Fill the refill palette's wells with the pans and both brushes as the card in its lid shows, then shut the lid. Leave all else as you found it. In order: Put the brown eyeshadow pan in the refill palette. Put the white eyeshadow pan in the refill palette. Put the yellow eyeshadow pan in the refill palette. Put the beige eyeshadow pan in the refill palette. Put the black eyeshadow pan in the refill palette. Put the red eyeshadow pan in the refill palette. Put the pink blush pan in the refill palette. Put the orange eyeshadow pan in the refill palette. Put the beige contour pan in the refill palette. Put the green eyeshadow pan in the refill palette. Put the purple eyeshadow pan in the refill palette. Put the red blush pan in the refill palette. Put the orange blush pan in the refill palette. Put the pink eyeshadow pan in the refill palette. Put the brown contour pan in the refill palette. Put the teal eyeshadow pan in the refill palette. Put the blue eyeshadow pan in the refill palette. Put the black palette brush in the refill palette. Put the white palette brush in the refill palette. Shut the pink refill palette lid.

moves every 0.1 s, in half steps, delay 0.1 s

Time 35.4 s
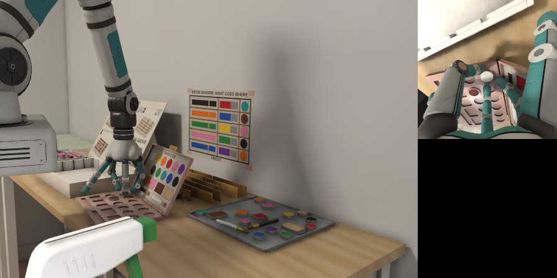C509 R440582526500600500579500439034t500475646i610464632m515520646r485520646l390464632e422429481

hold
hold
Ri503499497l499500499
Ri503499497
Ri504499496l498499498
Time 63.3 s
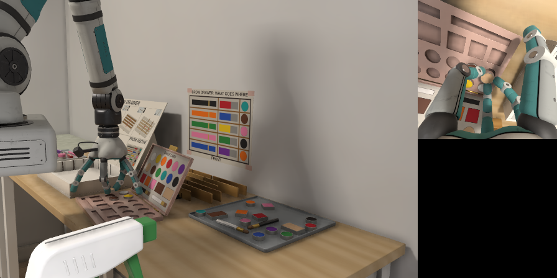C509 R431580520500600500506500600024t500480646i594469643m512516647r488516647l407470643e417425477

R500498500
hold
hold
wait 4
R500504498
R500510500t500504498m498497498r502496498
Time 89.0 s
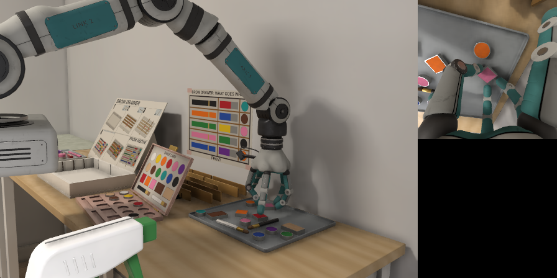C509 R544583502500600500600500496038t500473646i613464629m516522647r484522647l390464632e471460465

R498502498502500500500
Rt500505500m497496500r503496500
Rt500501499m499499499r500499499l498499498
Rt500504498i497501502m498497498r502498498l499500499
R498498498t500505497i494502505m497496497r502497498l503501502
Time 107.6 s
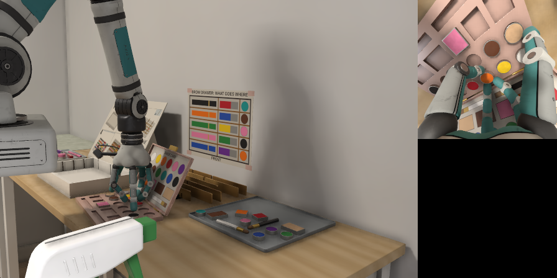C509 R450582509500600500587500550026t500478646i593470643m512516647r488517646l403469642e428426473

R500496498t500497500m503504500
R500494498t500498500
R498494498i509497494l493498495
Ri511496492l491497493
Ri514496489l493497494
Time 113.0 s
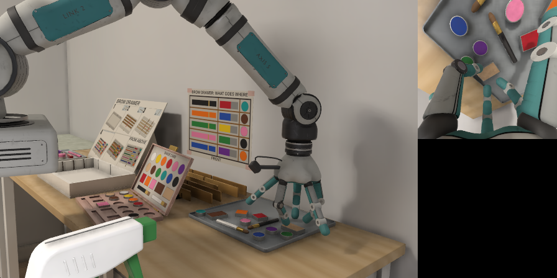C509 R553580463500600500580500560038t500473647i613463629m516522647r484522647l391465633e475453445

hold
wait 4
R498496500
hold
hold
hold
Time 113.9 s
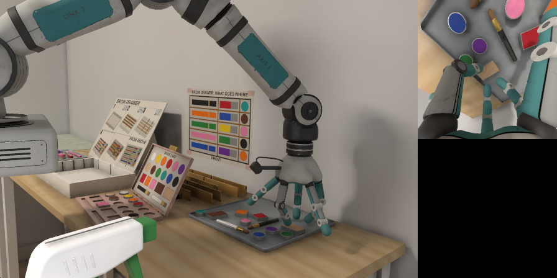C509 R553580464500600501580500560038t500473647i613463629m516522647r484522647l391465633e475453445

R500498500
R504498500 B498500500
R508498503 B495500500
R512498505 B492500500
R515498507 B489500500
R519500510 B488500500
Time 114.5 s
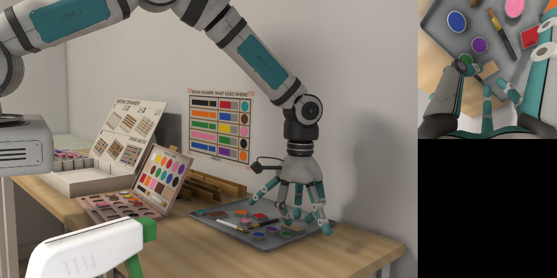C509 R553580464500600501580500560038t500473647i613463629m516522647r484522647l391465633e474455445

R523498510 B487500500
R525498510 B486500500
R525498512 B485500500
R523498512 B485500500
R523498510 B486500500
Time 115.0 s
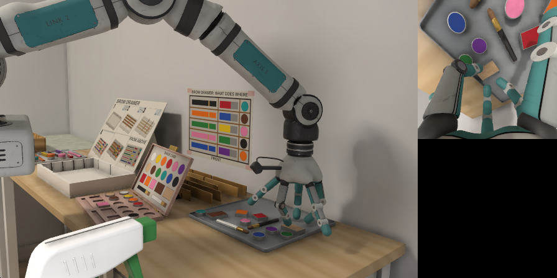C509 R553580464500600500580500560038t500473647i613463629m516522647r484522647l391465633e470461443

R521498508 B488500500
R519498508 B489500501
R513500507 B491500501
R510498505 B493500500
R506498503
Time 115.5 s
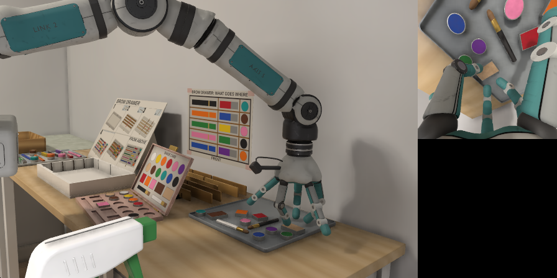C509 R553580464500600501580500560038t500473647i613463629m516522647r484522647l391465633e466467441

B499500500
hold
hold
hold
hold
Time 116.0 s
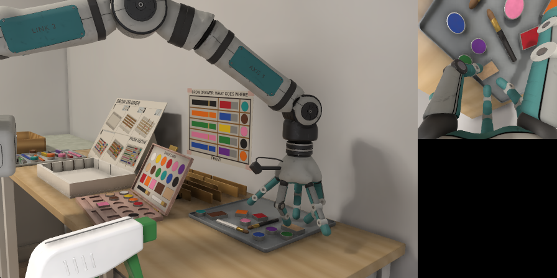C509 R553580464500600501580500560038t500473647i613463629m516522647r484522647l391465633e466468441

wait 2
R498512498
R498522496
R500520496
R500512498t500502500m499499500r501499500
R498506500t500506500m497496500r503496500
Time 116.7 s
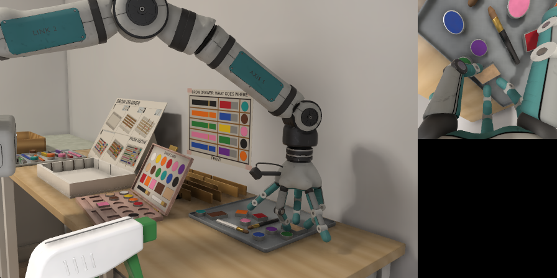C509 R553583464500600501580500560038t500473647i613463629m516522647r484522647l391465633e467471441

hold
Rt500505500m497496500r503496500
Rt500502499m499498499r501499499
R498502498t500506497i497501503m497496498r502496498l498499498
R498500498t500507496i494502505m497496497r502496497l502500501
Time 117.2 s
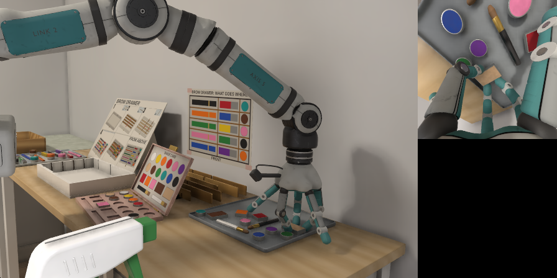C509 R553584464500600500580500560032t500476647i613463629m514519647r486520647l391465633e467471441

R498488498m497495498r503495498l504501503
R494474497t500507497i494502505l504501504
R474466494i494502505l502501502
R451468489i494502505
R423470487498498500500i494502504m498494497l501500501
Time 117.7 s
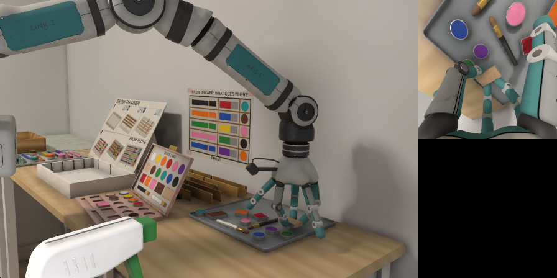C509 R549579463500600501580499560031t500477647i604466636m513519647r486519647l397467638e465466441

R401470487498496500500
R388476491500496502500
R382484495i496501502r502495498
R380492499i495502503
R379496503
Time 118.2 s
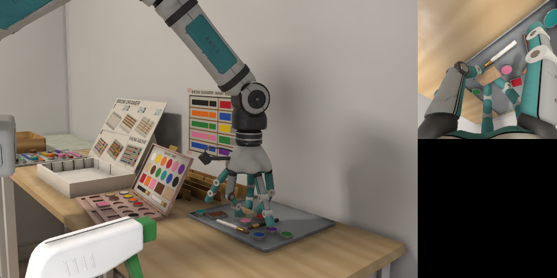C509 R521574461501600500578500562030t500477647i598468640m514519647r487519647l399467639e451442440

R379498509
R378498513500502502500
R380498517500504502500
R382500519500506500500
R381500521502508500500
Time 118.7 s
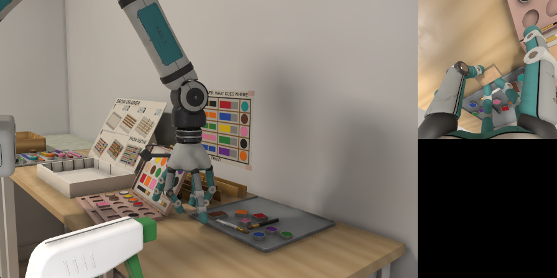C509 R490573464500600500579500561030t500477647i595470643m514519647r487519647l399467639e436428441

R381502523502510502500
R385508525500510502500
R391516526500510502500
R408520521502508502500
R428520515502506502500i499500500r501494497
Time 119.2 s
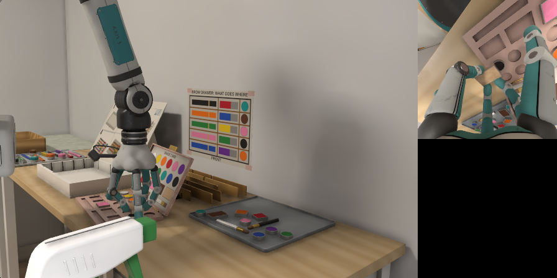C509 R456576472500600500585500553030t500477647i595470643m514519647r487519647l399467639e422421446

R453514508500504502500
R472510503500504500500
R486504501502502500500
hold
R500498498
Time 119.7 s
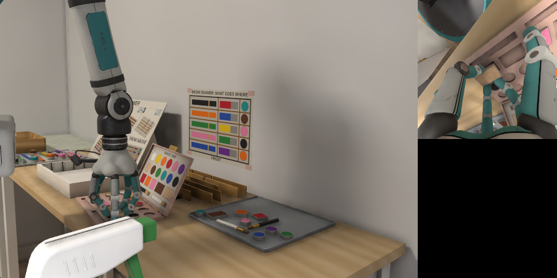C509 R446580474500600500587500550030t500477647i593470643m513519646r486519646l399467639e419421451

hold
hold
Rm499495498r501495498
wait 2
R500506498
R500512498t500505498m499496499r501496499
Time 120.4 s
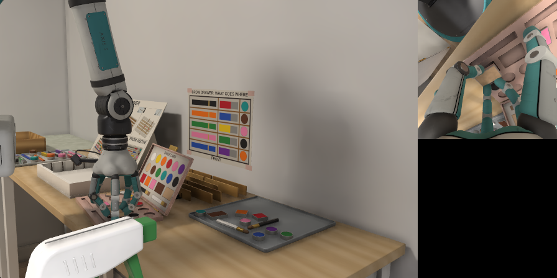C509 R446580474500600500587500550030t500477647i594470643m513519646r486519646l399467639e420421451

R500512498t500502500m500499500r500499500
R500508498t500499500m500501500r500501500l499500500
hold
Rt500499499m501501499r499501499
Rt500499500
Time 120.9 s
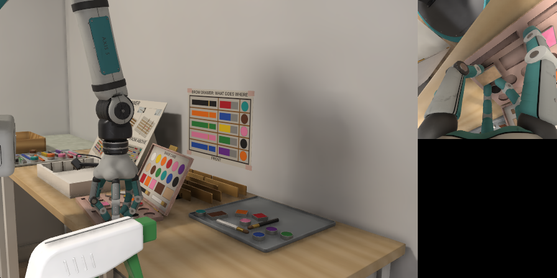C509 R447582474500600500587500550033t500476647i594470643m514520647r486520646l399467639e422423452

Rt500497500m502502500r498502500l501500501
R500496498t500497500
R498494498t500496500
Rt500498500i506498496m501500500l496499497
Rt500499500i511496493l494498495
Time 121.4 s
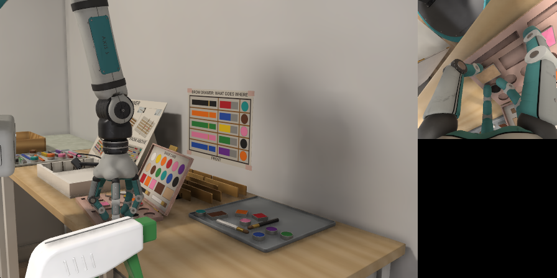C509 R446582474500600500587500550038t500472647i594470643m515522647r484522646l399467639e421423452

R500498498t500501500i512496492l495498496
Ri510497493l496499497
Ri508498494l496499497
Ri506498495l496499497
Ri505498496l496499496
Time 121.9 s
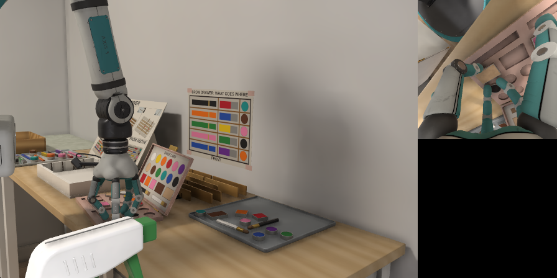C509 R446582474500600500587500550038t500473647i608465633m516522646r484522646l394465635e421423452

R500500496i504499497l496499496
hold
Ri501500499
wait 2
R498486498
R502474496t500502500m499499500r500499500l494498494
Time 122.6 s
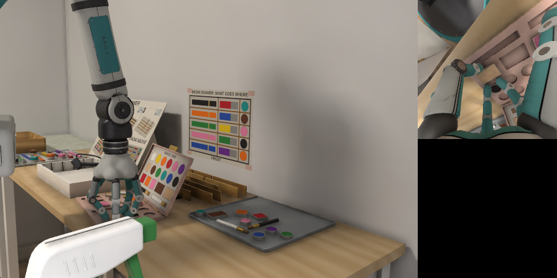C509 R447582474500600500587500550038t500473647i612464629m516522646r484522646l393466635e421423452

R525474490500496500500
R552478483500492500500t500504498i498500502m498498499r502498499l495498495
R585480476500490500500t500501500i500499500m499499500r501500500l495498495
R609480470500486500500m500501500
R620486467500484500500t500502499i499500501m499498499r501499499l496499496
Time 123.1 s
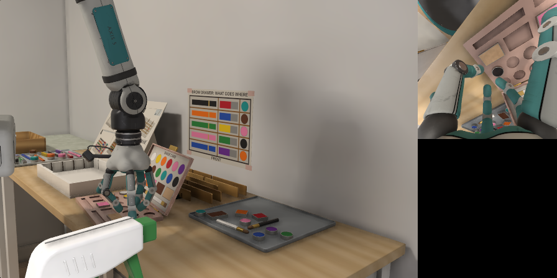C509 R458576471500600501584500554034t500476646i612463630m515520646r485521646l392465634e422421446

R621492469498484500500t500505498i494502505m498497499r502497499l499500499
R623496472498482498500t500501500i500501500m499499500r501498500l495499496
R625498472500482498500t500500501i501500499r499500500
R625498474500482498500t500502499i498501502m499498499r501498499l497499498
R625498476498482498500t500499501i502499498m500500501r500500501l496498496
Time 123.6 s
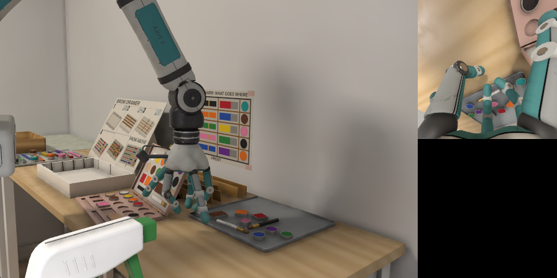C509 R492574463499600501574500568030t500478646i611464631m513519646r486519646l391465633e437429441

R623500476498482498500t500501499i501500500m499499499r501499500l499499498
R623502476500480498500t500503499i496501503m499498499r501498499l502500501
R621506477500480498500t500499501i502499498m501501501r499501501l499500499
R615514479500482498500r500501501
R596518481500484498500
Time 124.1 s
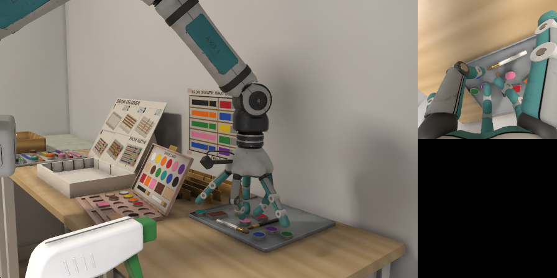C509 R527575456499600500560500580026t500480645i609464632m513517645r487518645l390464631e453444438

R574518485500488498500
R547514490500492498500t500499500
R527510494
hold
R502500500
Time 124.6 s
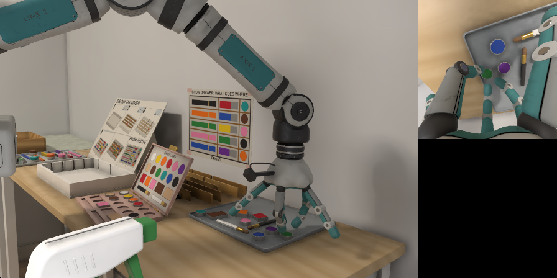C509 R546579453499600500551500586031t500477647i613463629m514519647r486519646l387464629e463459436

R500498500
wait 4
R498498500
hold
hold
R498498500
hold
hold
R498510500
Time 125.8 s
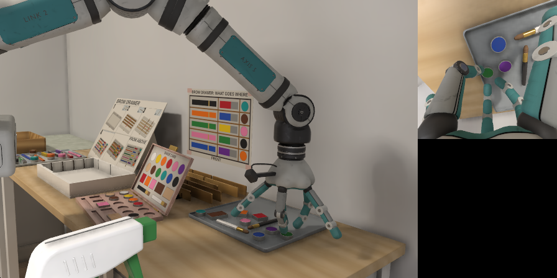C509 R546580453500600500552500586031t500477647i613463629m514519647r486519646l387464629e463459436

R496522500
R496522500
R500512500t500502500m499498500r501499500
R500504500t500505500m497496500r502496500
R498502498
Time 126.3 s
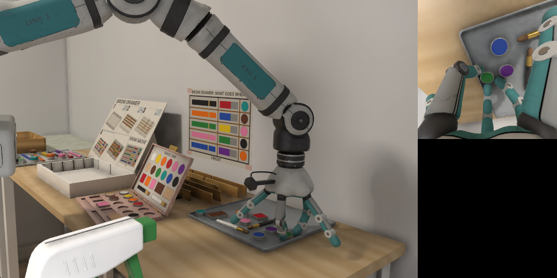C509 R546584453500600500552500586030t500477647i613463629m514519647r487519646l387464629e464462436

Rt500501499m499498499r500499499
Rt500504498i497501503m497497498r502497498l503501502
Rt500505497i494502505m497496497r503497498l506502505
R498496500l506502505
R498484500i494502505l506502505
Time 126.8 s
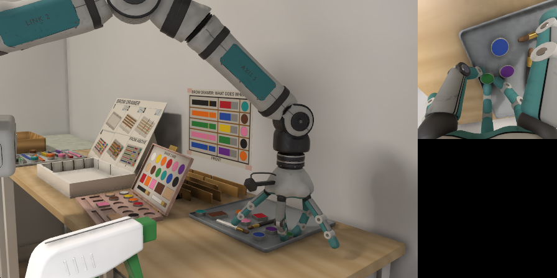C509 R546584453500600500552500586025t500480646i609464632m512516646r488517646l391465632e464462436

R494472499i494502505l506502505
R476468504500504500500i494502505l506502504
R451468507500510500500i494502504l506502504
R421468511500518500500i494502504r503497498l507502504
R397470510500528500500i494502504
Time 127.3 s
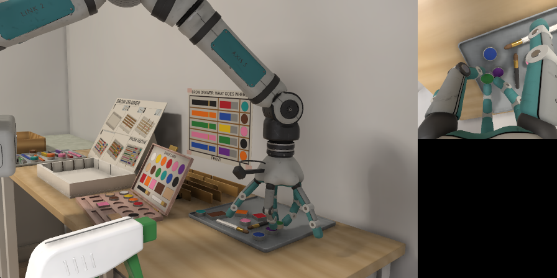C509 R538577454500600500556500583025t500480646i601467639m512516646r488517646l400468639e460454437

R383478509500534500500i494502504l505501503
R378488511500536502500
R378494513500536502500l503501502
R378498515500538502500
R380498521500540502500
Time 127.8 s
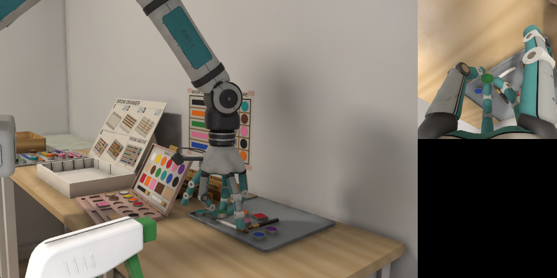C509 R506574458501600500580500560024t500480646i594469643m512516646r488517646l405469642e444434438

R383498529502540502500
R386498537502542500500
R389498548500544500500
R394498558500544502500
R401500567502546502500
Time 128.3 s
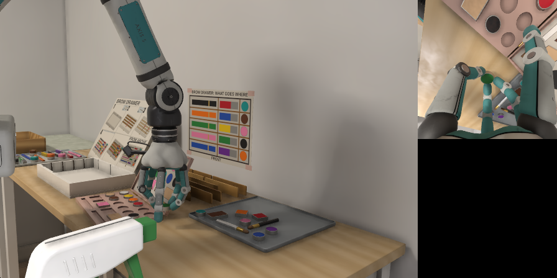C509 R474574469501600500597499523024t500480646i594469643m512516646r488517646l406470643e429424443

R407502573502548502500
R412504580502548502500
R420508585502548502500
R428514586502546500500
R443518575502540500500
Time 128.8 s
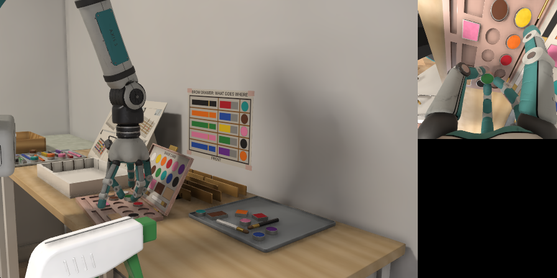C509 R449575491500600500597499477024t500480646i594469643m512516646r488517646l406470643e418422454

R460520559502532502500
R474516540502520502500
R486508525502512500500
R493502509
R498500502
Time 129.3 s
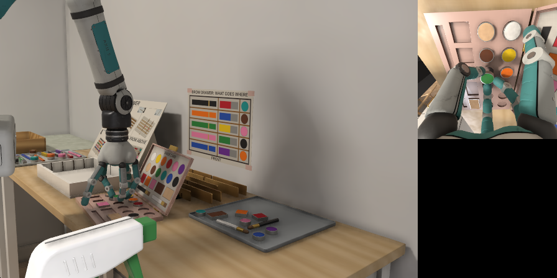C509 R441580503500600500590500456024t500480646i594469643m512516646r488517646l406470643e414426465

hold
hold
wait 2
R500498496
hold
hold
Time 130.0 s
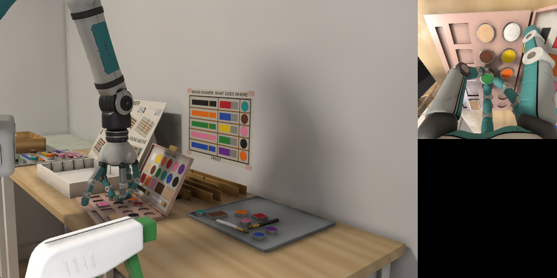C509 R441580504500600500590500456024t500480646i594469643m512516646r488517646l406470643e415426465

hold
hold
Rm499496498
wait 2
R500504498
R500510498t500503499m498498499r501497499
R498512498t500501500m499499500r500499500
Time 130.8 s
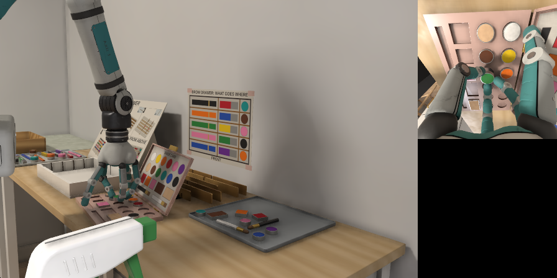C509 R441580504500600500590500456024t500480646i594469643m513516646r488517646l406470643e415427465

R498508498t500499500m500501500r500501500
Rr500501500
Rt500499500m501501500
Rt500499500r499501500
Rt500498500m502502500r499502500
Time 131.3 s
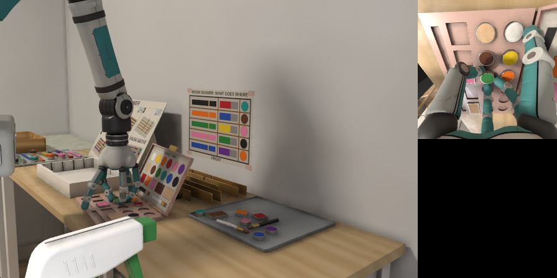C509 R441582504500600500590500456027t500479646i594469643m513517646r488518646l406470643e416428466

R500496498
R500494498t500498500i503499498r499501500l497499498
R500494498i510497494l490497494
Rt500499500i512496492m500501500l487496491
Rt500499500i511497492r499501500l487496491
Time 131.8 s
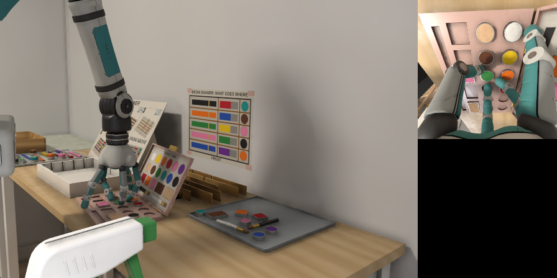C509 R441582504500600500590500456032t500476646i597468641m515519646r487520646l404469641e415428466

Ri509497492l491497493
R498496498t500499500i508498493l494498495
R498486498l496498496
R501476494500498500500t500501500m499499500r500499500l497499497
R514476475500486500500t500503499i503499497m498498499r501498499l498499499
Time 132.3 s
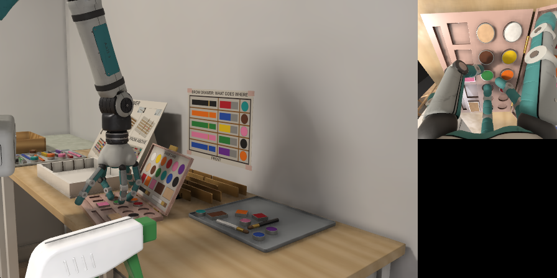C509 R441580504500600500590500456033t500475646i609465632m515520646r486520646l390464631e415427465

R533478453500470500500t500505498i499500501m497496498r502496498l502501502
R555480427500454500500t500500501i502499498m499500500r499500500l499500500
R571480410500442500500t500502499i501500499m499499499r501499499l501501501
R580486403500438500500t500498501i503499497m501502501r499502501l498499498
R586490404498440500500r500501501
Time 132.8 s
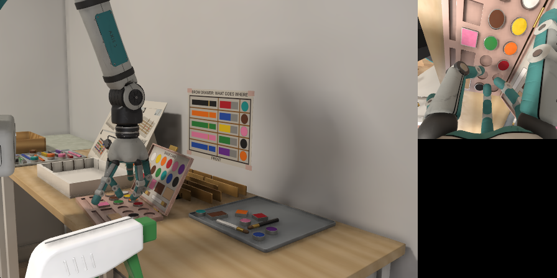C509 R452575489500600501599500489029t500478646i611464631m513518646r486518645l388464630e418422454

R591496406498448500500
R597498413498454498500r500500501
R602500421498462498500
R609498432498472498500
R617500449498480498500
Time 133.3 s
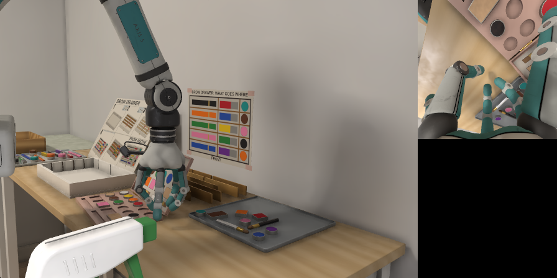C509 R478574465499600501593500536031t500477646i613463629m513519646r486519647l387463629e430424442

R624500466498488500500
R628500486
R626502502500504498500
R623508512500510498500
R617514515500512498500
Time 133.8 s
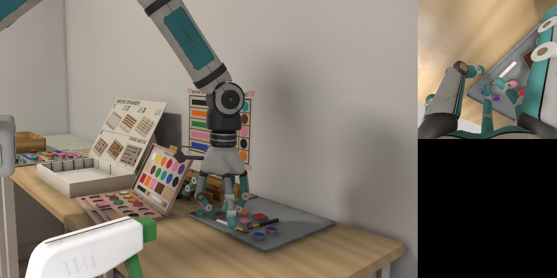C509 R512574457499600500590501544031t500477646i613463629m513519646r486519647l387463629e447436438

R597518511500512498500
R574518505500512498500
R548514501500510498500
R528508499
R512502497500502498500
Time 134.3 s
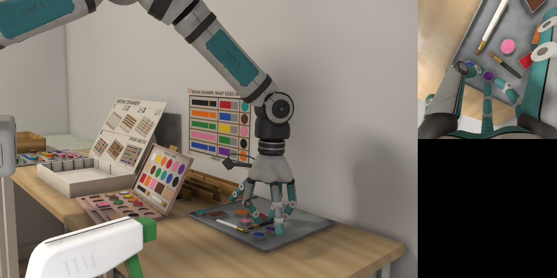C509 R537579460499600500594501534031t500477646i613463629m513519646r486519647l387463629e459453440

hold
hold
hold
R500500500
hold
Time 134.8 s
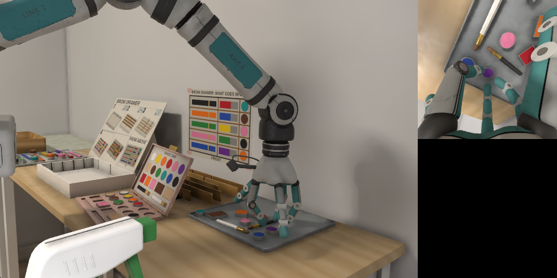C509 R539579460500600500594500533031t500477646i613463629m513519646r486519647l387463629e460455439

hold
hold
hold
R498498498
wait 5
R498510500
R498522500
R498520500
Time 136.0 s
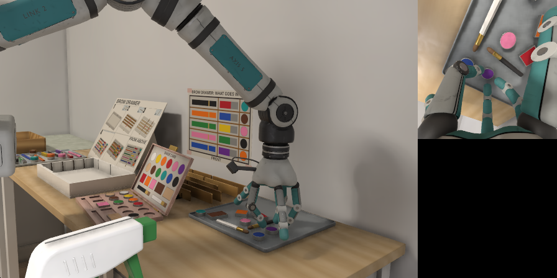C509 R539582460500600500594500533031t500477646i613463629m513519646r486519647l387463629e460456440

R498512500t500501500m500499500r501498500
R498506500t500504500m498497500r503496500
hold
Rt500500501m500501500r500499500
Rt500503498i498501502m499498499r502497498l502501502
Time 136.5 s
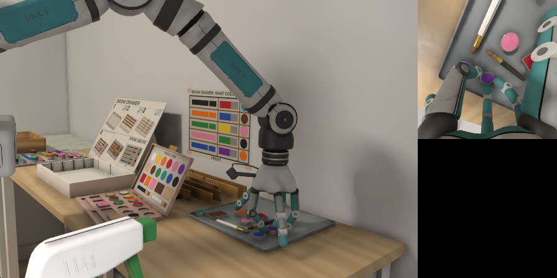C509 R539584460500600500594500533026t500479647i613463629m513517647r488517647l387463629e461458440

Rt500505497i494502505m498497498r503496497l506502505
Rt500504498r502497498
R500484498i494502505l506502505
R496472498500498498500i494502505l505502504
R474468500500488500500i494502505m498498499l505502504
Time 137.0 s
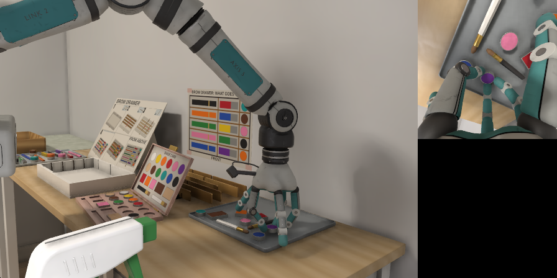C509 R539582460500600500594500533025t500480646i607465634m512517646r488516646l393465634e461457440

R448470501500474500500i494502504l505502504
R418466500500458500500
R392466498500446500500i497501502l504501503
R380474499500440500500t500504498i498501501m498497499r503497499l504501502
R377486500500438502500t500505498i497501502l504501503
